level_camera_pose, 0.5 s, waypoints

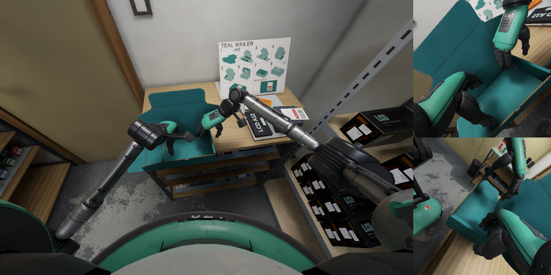R 19 519 380, 2 100 1, -98 2 -19, 43, tips 15 18 124, 21 76 125, 4 76 125, -12 77 122, -28 78 109. L -130 472 318, -1 100 3, -6 3 -100, 83, tips 15 2 124, 21 -96 125, 4 -96 125, -13 -96 122, -27 -94 107. Base. Head 0 53. Camera 1409, 0 81 58, 100 0 0
R505630345502600501402502481043t500500500i500500500m500500500r500500500l500500500 L468618330499600503494503400083t500500500i500500500m500500500r500500500l500500500 B500500500 E500500

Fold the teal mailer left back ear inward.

R493624340501600500401501484057t500492500i500507500m500507500r500507500l500507500 L438619331500599512487512402083i500500501l499498499 E501500
